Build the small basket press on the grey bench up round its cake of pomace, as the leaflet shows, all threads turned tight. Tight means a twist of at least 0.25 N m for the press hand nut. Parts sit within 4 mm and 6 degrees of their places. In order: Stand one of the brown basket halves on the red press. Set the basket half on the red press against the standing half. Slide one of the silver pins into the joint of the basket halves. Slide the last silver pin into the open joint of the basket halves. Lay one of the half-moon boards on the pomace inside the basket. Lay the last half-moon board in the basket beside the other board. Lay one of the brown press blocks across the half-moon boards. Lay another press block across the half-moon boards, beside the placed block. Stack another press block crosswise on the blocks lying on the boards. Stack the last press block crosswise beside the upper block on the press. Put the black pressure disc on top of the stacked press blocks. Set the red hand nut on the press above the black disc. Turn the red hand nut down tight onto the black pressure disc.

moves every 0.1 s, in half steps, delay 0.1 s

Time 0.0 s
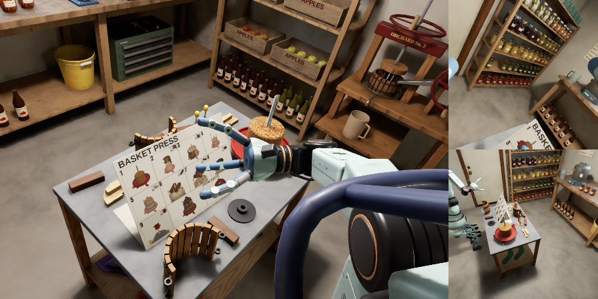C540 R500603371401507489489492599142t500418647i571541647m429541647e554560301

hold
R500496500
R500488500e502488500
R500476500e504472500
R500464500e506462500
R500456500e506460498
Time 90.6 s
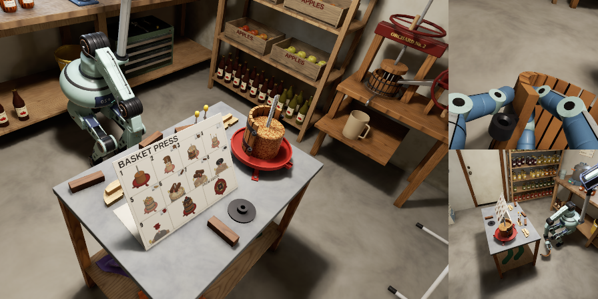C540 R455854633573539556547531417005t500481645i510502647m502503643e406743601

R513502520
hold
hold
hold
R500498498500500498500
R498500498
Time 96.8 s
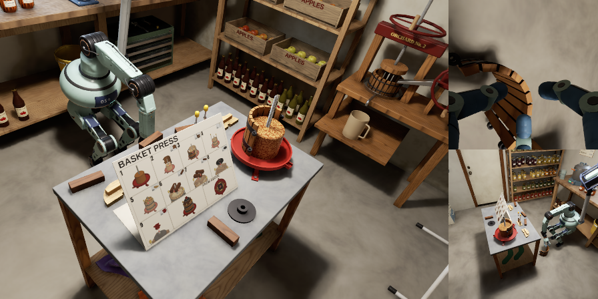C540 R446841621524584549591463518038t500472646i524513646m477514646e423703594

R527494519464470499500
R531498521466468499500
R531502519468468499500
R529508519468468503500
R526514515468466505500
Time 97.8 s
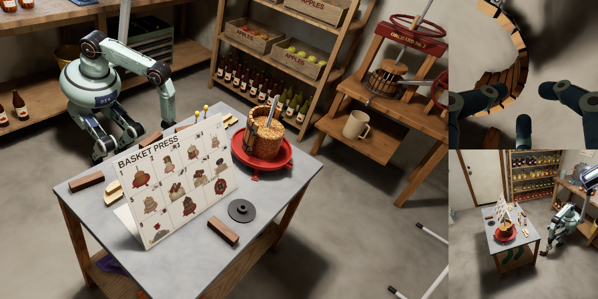C540 R458848628503600500559498581038t500472646i524513646m477514646e440699623

R506528504486476510500
R504520502490484508500
R502510500494492504500
hold
R502500500
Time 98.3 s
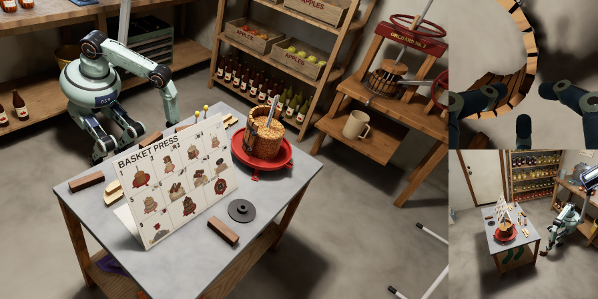C540 R459853628495599490544511589038t500472646i524513646m477514646e441707630

hold
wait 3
R502500498
hold
hold
hold
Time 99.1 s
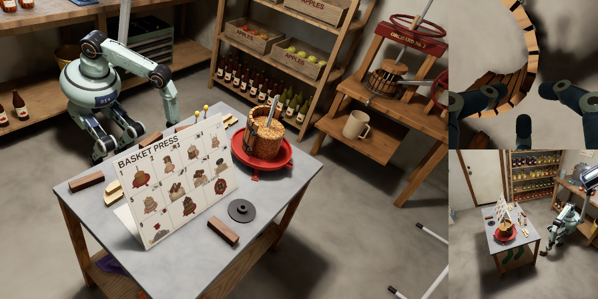C540 R460853628496599490544511589038t500472646i524513646m477514646e441707630

R502520502
R502538504
R502544504
R502538502
R500534500
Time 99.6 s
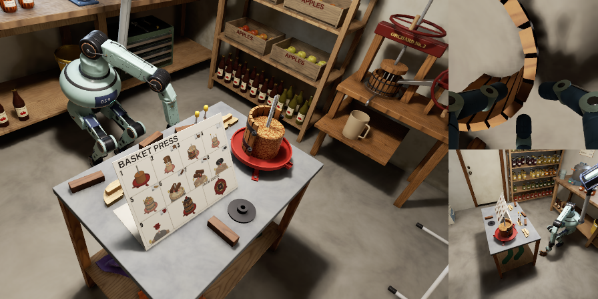C540 R460861628495599490544511589038t500472646i524513646m477514646e439714632

R500530500
R502518500
hold
hold
R500500500
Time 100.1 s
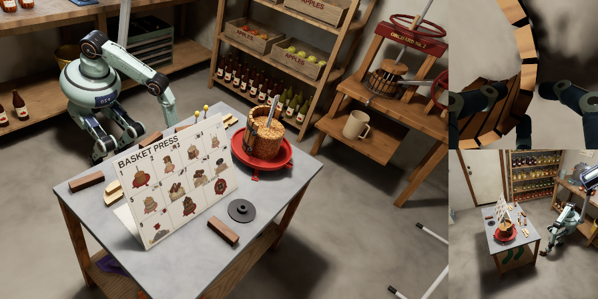C540 R460866628495599490544511589038t500472646i524513646m477514646e437721633

Rt500504500i496498500m503498500
hold
Rm503498500
Rt500504500i496498500m503498500
Ri496498500m503498500
Rt500504500i496498500m503498500
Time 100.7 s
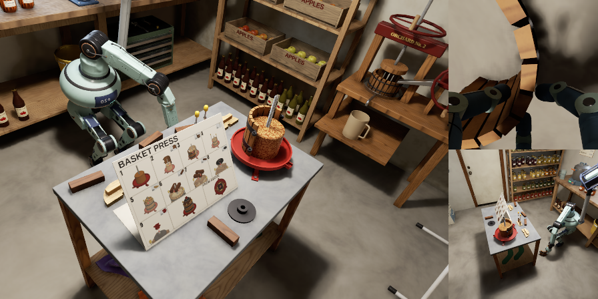C540 R460866628496599490545511589030t500477646i520511646m481512646e437721633

Rt500504500i496498500m503498500
Ri496498500m503498500
Rt500504500i496498500m503498500
Rt500504500i496498500m503498500
Rt500499500i496498500m503498500
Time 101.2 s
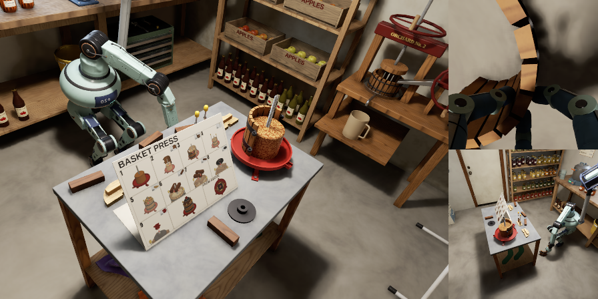C540 R460866628496599490545511589018t500482646i514508646m485509646e437721633

Ri496497500m503498500
Rt500506497i493495496m506496497
Rt500520490i478487484m521488485
Rt500529483i469481472m530482474
Rt500529481i472481473m527482475
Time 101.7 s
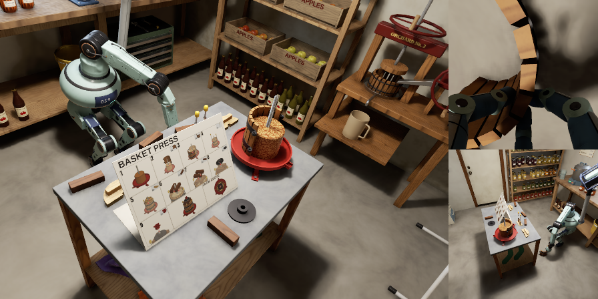C540 R460866628496599490544511589008t500484646i507506645m492506644e437721633

Rt500529481i473481473m526482475
hold
hold
R500478500t500528482
R500454498
R502442498t500531479i471479469m529480471
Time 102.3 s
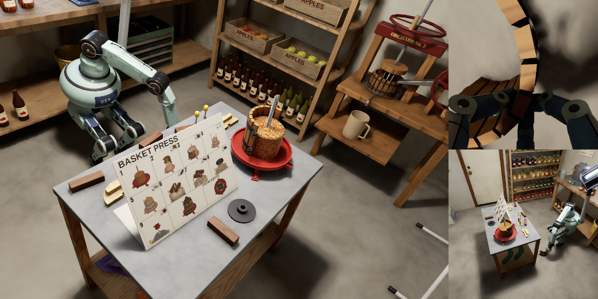C540 R460863628496599491545510589005t500485645i504507643m495507643e438719632

R502434500m527480472
R500420502
R500402500
R500394500
R500392500
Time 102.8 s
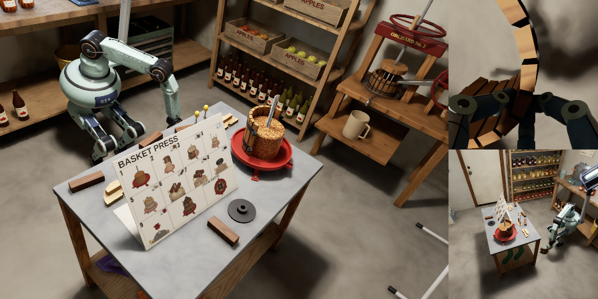C540 R460841628496600491545510589005t500485645i504507643m496507642e443698630

R498390500
R498390500
R498390500
R500390500
R500390500
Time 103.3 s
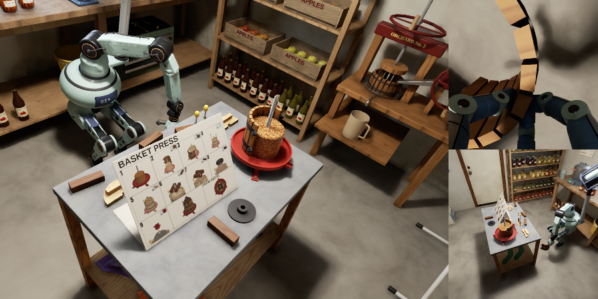C540 R460812628496600491545510589005t500485645i503507643m496507642e441669629

R500390500
R500390498
R500392498
R500392500
R502392502
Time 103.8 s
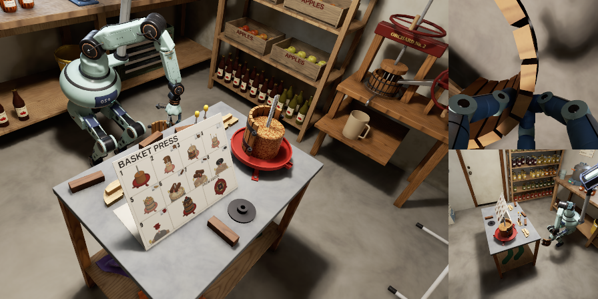C540 R460782628496600491545510589004t500485645i503507643m496507642e432642630

R502390500
R502390500
R502390500
R500394500
R500412500
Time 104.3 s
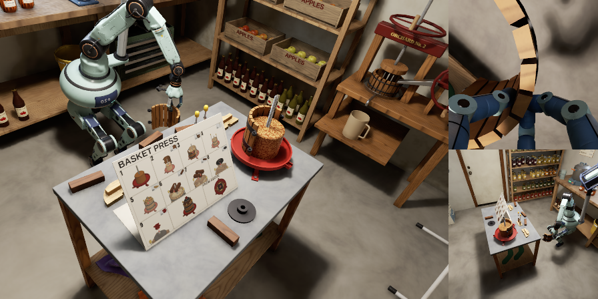C540 R460752628496600491545510589005t500485645i504507643m496507642e416620633

R502432500
R502462498
hold
R502498500
hold
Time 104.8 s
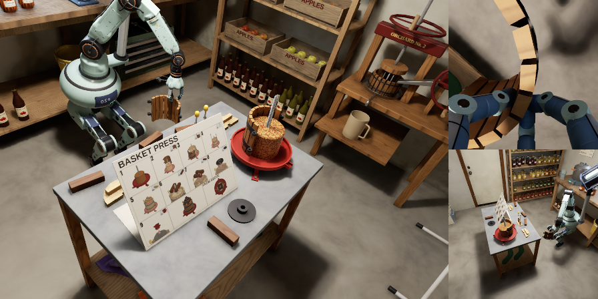C540 R460741628496600491545510589004t500485645i503507643m496507642e407612634

hold
R500494500
R500486500e498490502
R498476500498500502500e496480502
R498468500e496474504
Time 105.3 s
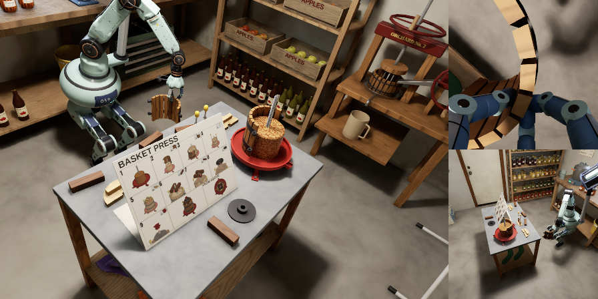C540 R460739628496599491545510589005t500485645i504507643m496507642e407611634

R500462500e494468506
R500454500e492460506
R500446500e490454508
R500446500e490454508
R500452500e494456508
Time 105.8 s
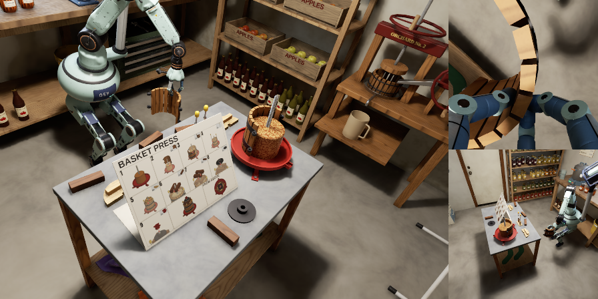C540 R460727628495599491544511589004t500485645i504507643m496507642e405602635

R500458500498500500500e498460506
R500460500e498460506
R500460500e500460506
R500460500e500460506
R502460500e500460504
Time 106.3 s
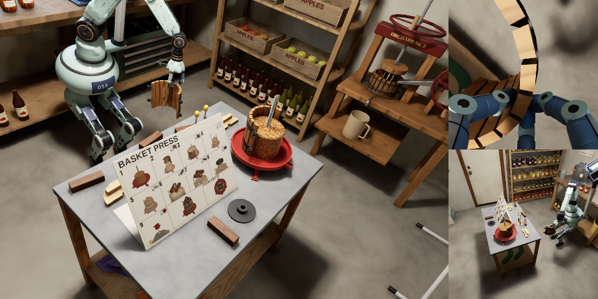C540 R460716628496599490545511589005t500485645i504507643m496507642e405591637

R500458500e500460504
R500456500e498458504
R500458500e498460504
R500460500e498462502
R502460500e498462502
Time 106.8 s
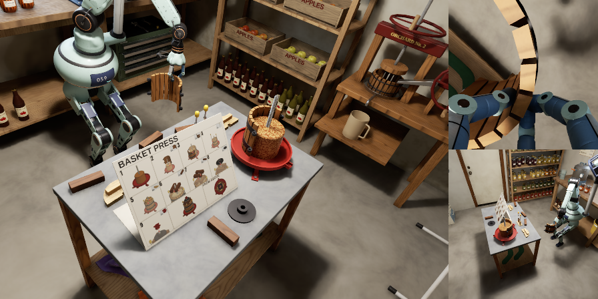C540 R460705628496599490545511589004t500485645i504507643m496507642e405580638

R502458500e500462502
R500460500e500462502
R500462498e500462500
R500458498e498460500
R500458500e498460502
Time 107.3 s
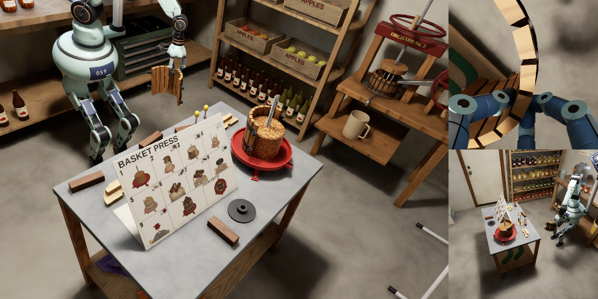C540 R460695628496599490544511589004t500485645i504507643m496507642e405570639

R500460500e500460502
R500460500e502460500
R500456500e500458500
R502456500e500456500
R502456500e502456500
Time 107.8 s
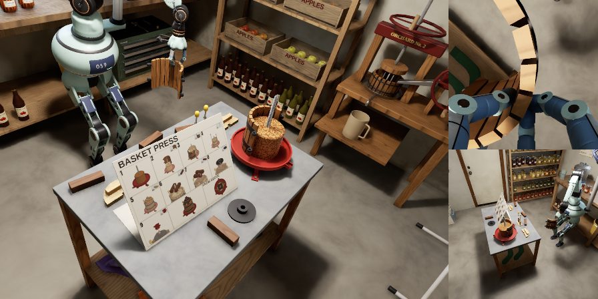C540 R460684628496599490545511589005t500485645i504507643m496507642e405559639

R500456500e502454500
R500456498e504452500
R500458498e506452500
R502456500e506450502
R500462500e510452502
